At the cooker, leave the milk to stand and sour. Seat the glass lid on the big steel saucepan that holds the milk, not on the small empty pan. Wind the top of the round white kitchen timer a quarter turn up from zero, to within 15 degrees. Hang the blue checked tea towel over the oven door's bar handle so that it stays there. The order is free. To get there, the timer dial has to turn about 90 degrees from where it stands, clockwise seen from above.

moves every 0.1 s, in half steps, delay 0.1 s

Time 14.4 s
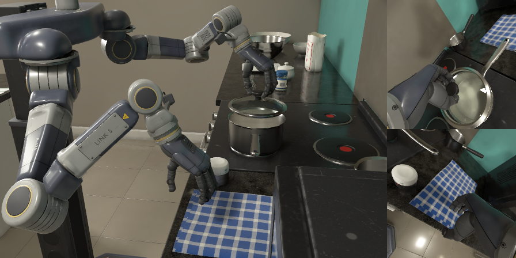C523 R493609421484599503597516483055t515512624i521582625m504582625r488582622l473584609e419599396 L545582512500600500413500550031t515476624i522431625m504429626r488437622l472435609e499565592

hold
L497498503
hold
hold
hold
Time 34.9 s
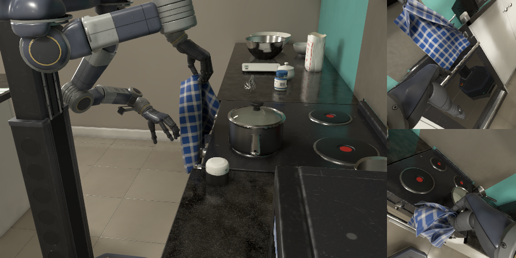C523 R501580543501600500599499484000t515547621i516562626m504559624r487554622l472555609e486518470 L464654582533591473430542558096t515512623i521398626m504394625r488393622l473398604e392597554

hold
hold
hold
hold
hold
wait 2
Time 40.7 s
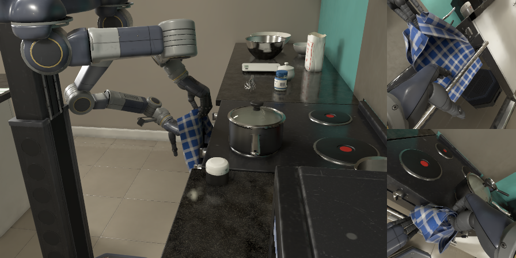C523 R501610543500600500598500482000t516547621i516562626m504559624r487554622l472555609e487535474 L487658562533591473430542558096t515512623i521398626m504394625r488393622l473398604e393599556

hold
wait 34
L476498494
L451494493
R496498498 L427490493
L415488501
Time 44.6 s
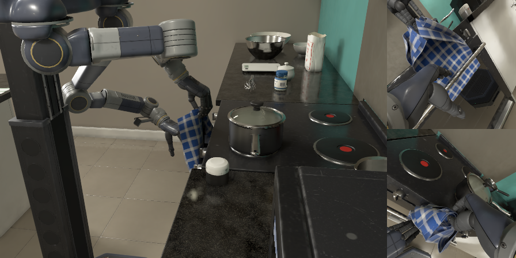C523 R501610543500600500598500482000t516547621i516562626m504559624r487554622l472555609e487535474 L480657561533591473430542558096t515512623i521398626m504394625r488393622l473398604e386594553

L437484537
R496502498 L470480576
R493520501 L497478596
R486540503 L510478600e541532552
R475556503 L515480599e544532560
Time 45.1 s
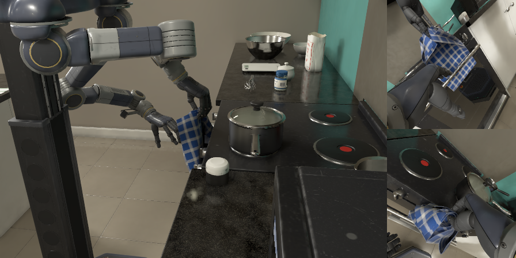C523 R500613543500600500598500483000t516547621i516562626m504559624r487554622l472555609e487538475 L470652578533590473430543558096t515512623i521398626m504394625r488393622l473398604e389597559

R469564502 L513480599e545526564
R464568502499500497500 L513480594e537514572
R462564504500498496500 L514480586
R450554505500494494500 L510484569
R439546507500492489500e477530540 L506488548
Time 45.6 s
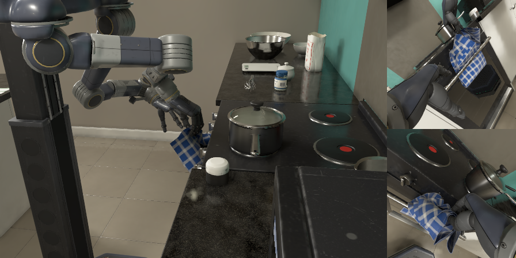C523 R491631545502600500599498484000t516547621i516562626m504559624r487554622l472555609e484549482 L474647604533590472431543558096t515512623i521398626m504394625r488393622l473398604e398599578

R434544507499492487500e471526549 L503494523
R437546506497490486500e467532549
R444552505498490484500e465538542
R453560504500490485500e460544540
R462568504500490485500e455550535
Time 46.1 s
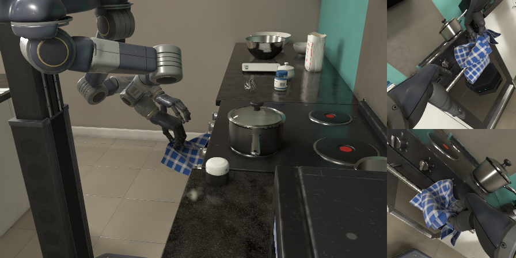C523 R476644547515599499599485493000t516547621i516563626m504558624r487554622l472555609e474558494 L475646608533591473430543558096t515512623i521398626m504394625r488393622l473398604e398599581

R467572501499490487500e452552532
R475578498499492487500e452558521
R496574498502496486500t503524486e453566504
R509574495500498485500e451564499
R518570494500498485500
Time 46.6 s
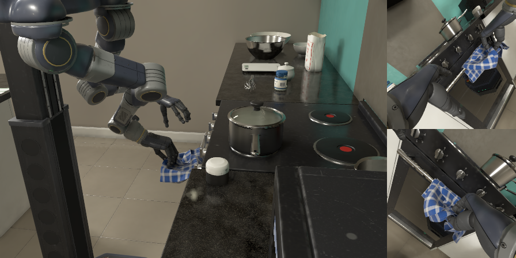C523 R472664548529596500596471499000t516548621i516563626m504559625r487554622l472555609e461575499 L475646608533591473430542558096t515512623i521398626m504394625r488393622l473398604e398598581

R519556495501500487500
R517538496502500490500e469538491 L498498499
R508520497e483526489
R502506496
hold
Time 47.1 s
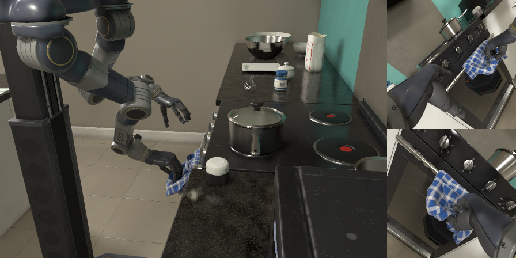C523 R476676547537593500593463500000t516548621i516563626m504559625r487554622l472555609e454583498 L475646608533591473430542558096t515512623i521398626m504394625r488393622l473398604e398599581

hold
hold
hold
R500498500
hold
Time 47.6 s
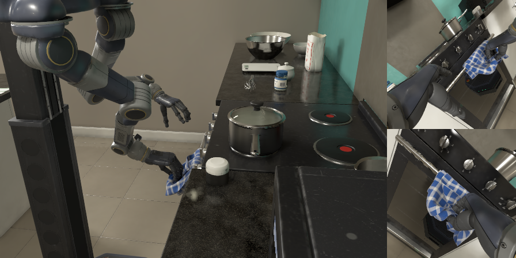C523 R476676547537593500593463500000t516548621i516563626m504559625r487554622l472555609e454583498 L475646608533591473430542558096t515512623i521398626m504394625r488393622l473398604e398599581

hold
R498500499
hold
hold
hold
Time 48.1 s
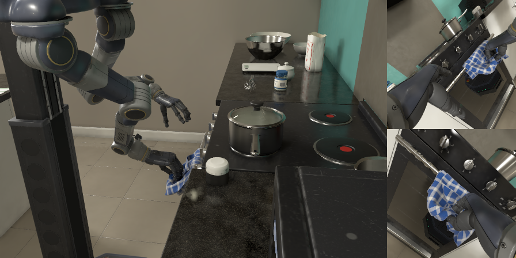C523 R476676547537593500593463500000t516548621i516563626m504559625r487554622l472555609e454583498 L475646608533591473430542558096t515512623i521398626m504394625r488393622l473398604e398599581

hold
hold
hold
hold
hold
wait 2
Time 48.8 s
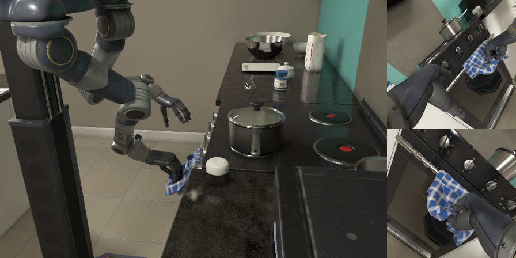C523 R476676547537593500593463500000t516548621i516563626m504559625r487554622l472555609e454583498 L475646608533591473430542558096t515512623i521398626m504394625r488393622l473398604e398599581

hold
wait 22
Rt503523487i504477492
Rt501512493i504482494m501499498r500505500l499505501
Rt499488501i503501498m500510500r500511500l499511501
Rt496471503i501513499m500517501r500522500l500519500
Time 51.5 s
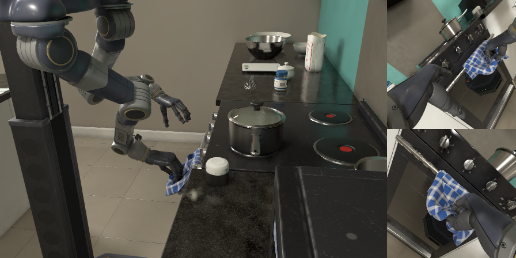C523 R476676547537593500593463500001t518546621i520562626m504561624r487558622l472561610e454583498 L475646608533591473430542558096t515512623i521398626m504394625r488393622l473398604e398599581

Rt497469503i501516499m500516501l501517499
Rr500512500l500511499
Rt500492500i500504500m500503500l500506499
hold
hold
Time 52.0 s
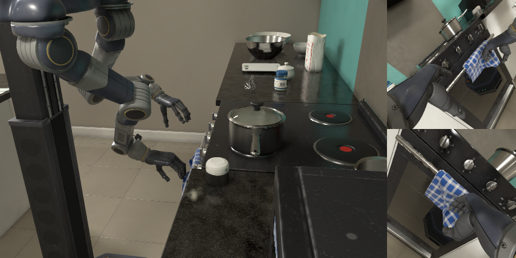C523 R476676547537593500593463500046t515516624i521577625m504577625r487577622l472579609e454583498 L475646608533591473430542558096t515512623i521398626m504394625r488393622l473398604e398599581

Rt500501500
hold
hold
hold
hold
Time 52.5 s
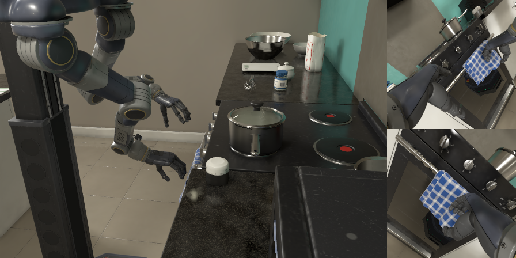C523 R476676547537593500593463500045t515517624i521577625m504577625r487577622l472579609e454583498 L475646608533591473430542558096t515512623i521398626m504394625r488393622l473398604e398599581

R498496499
R492480499
R484460498
R478444491
R476434484e538466496
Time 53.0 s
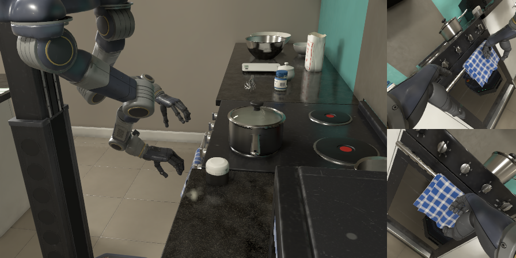C523 R473668546537593500593463500045t515517624i521577625m504577625r487577622l472579609e459580497 L475646609533591473430543558096t515512623i521398626m504394625r488393622l473398604e398599581

R479430467
R480430450
R483432437e548470468
R487434427e545468465
R489436422e542470461
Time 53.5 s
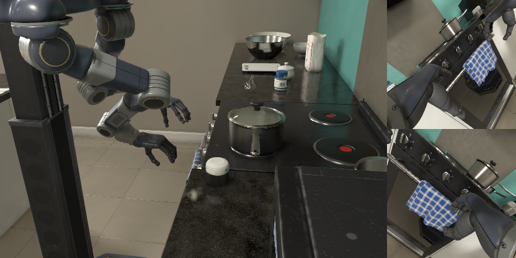C523 R468649533537593501593463500045t515517624i521577625m504577625r487577622l472579609e471570489 L475646608533591473430543558096t515512623i521398626m504394625r488393622l473398604e398599581

R488436424e538472462
R487438427e532476464
R489444433e526476468
R492456447e518480477
R493470465e510486487
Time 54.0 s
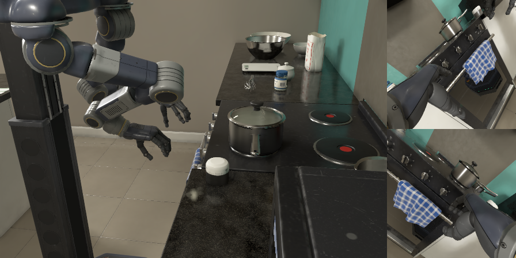C523 R465634515537593501593463500045t515517624i521577625m504577625r487577622l472579609e480563480 L475646608533591473430542558096t515512623i521398626m504394625r488393622l473398604e398599581

R495486481e504494495
hold
hold
hold
hold
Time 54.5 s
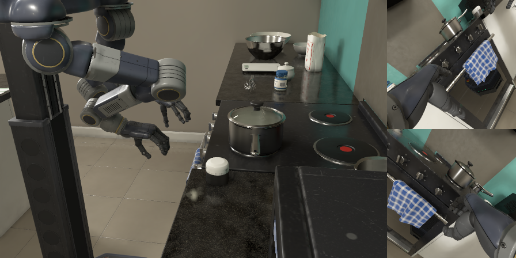C523 R465632512537593500593463500045t515517624i521577625m504577625r487577622l472579609e480562479 L475646608533591473430542558096t515512623i521398626m504394625r488393622l473398604e398599581

hold
hold
hold
hold
hold
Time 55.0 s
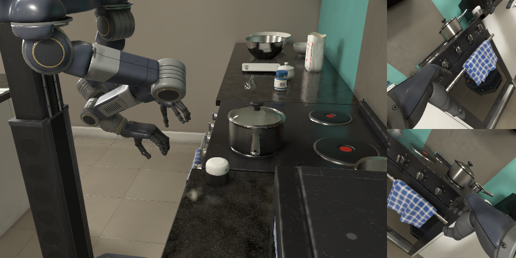C523 R465632513537593500593463500045t515517624i521577625m504577625r487577622l472579609e480562479 L475646608533591473430542558096t515512623i521398626m504394625r488393622l473398604e398599581

hold
hold
hold
hold
hold
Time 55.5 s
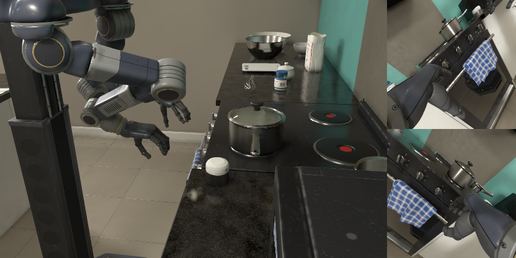C523 R465632513537593500593463500045t515517624i521577625m504577625r487577622l472579609e480562479 L475646608533591473430542558096t515512623i521398626m504394625r488393622l473398604e398599581

hold
hold
hold
hold
hold
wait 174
done
